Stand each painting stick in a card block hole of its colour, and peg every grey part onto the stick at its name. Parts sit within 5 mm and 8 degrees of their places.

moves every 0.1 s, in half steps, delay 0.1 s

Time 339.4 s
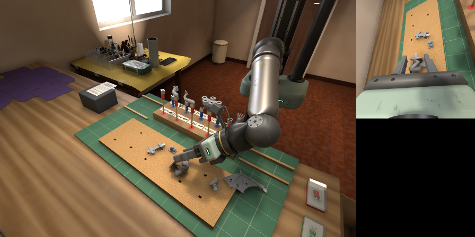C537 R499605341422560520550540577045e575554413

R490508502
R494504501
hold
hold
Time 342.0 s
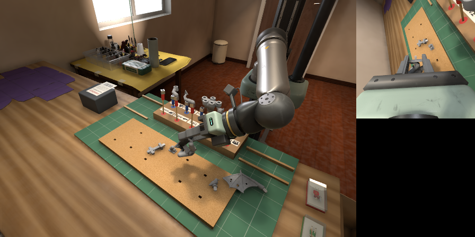C537 R503589344422558525562565544033e577546415

R518478508476526510500
R518480508476524510500
R517480510476524510500
R517480510476524510500
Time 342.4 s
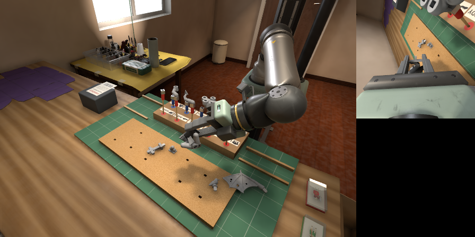C537 R507585346423557529563576518033e580543415

R518480508474526513500
R520482507474526513500
R518484508476524512500
R517484510476524512500
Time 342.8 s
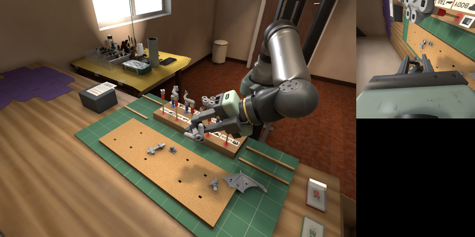C537 R512581348424556532556582491033e582540415

R518486508474524513500
R520488507476524512500
R518488508476524512500
R517488508474524513500
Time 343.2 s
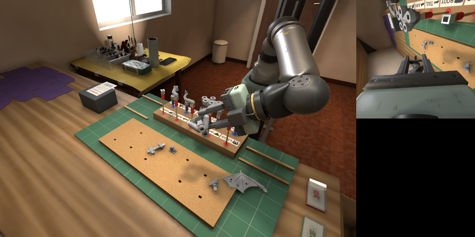C537 R516578350425555536544583466033e584538415

R519490510475522515500
R518490508477522514500
R518492508477524514500
R518494508477524514500
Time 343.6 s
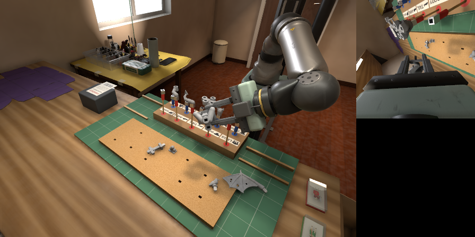C537 R520575352425554539527578444033e587536416

R518494508477522514500e503494503
R518494508475522517500
R519496510475524517500
R521496509477524516500
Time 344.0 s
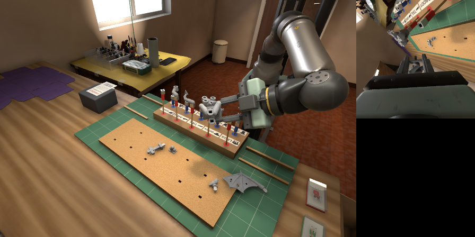C537 R524574353426552542507569427033e588534416

R518498508477522516500
R518500508477522516500
R518500508477522516500
R518500508475522517500
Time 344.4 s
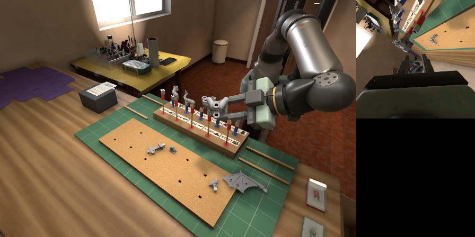C537 R528574355427551546485554417033e590533416

R518500508476522519500
R518502508478522518500
R518506508478522518500
R519506510478522518500
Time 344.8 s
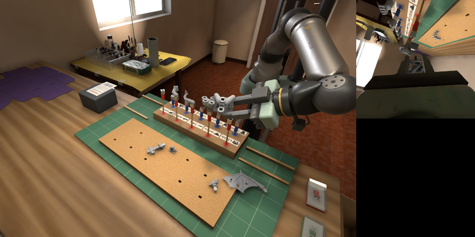C537 R532574357428549549465535413033e592532415

R519506510478522518500
R518510508476522519500
R516514506478520518500
R516516506482518517500e500504498
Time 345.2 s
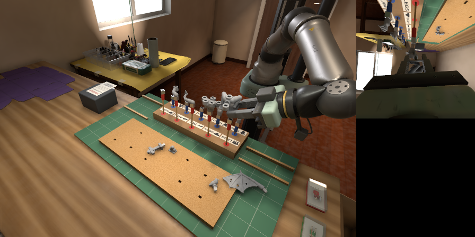C537 R536576359430548552447513416033e595532415

R512524505486512512500
R505528505491508506500
R502522501
R502514500
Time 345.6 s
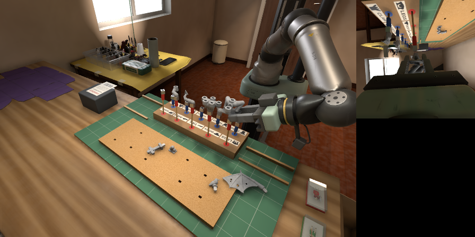C537 R538581360431548554439501421033e595532415

R500506500
R500502500
hold
hold
R500502500500500502500
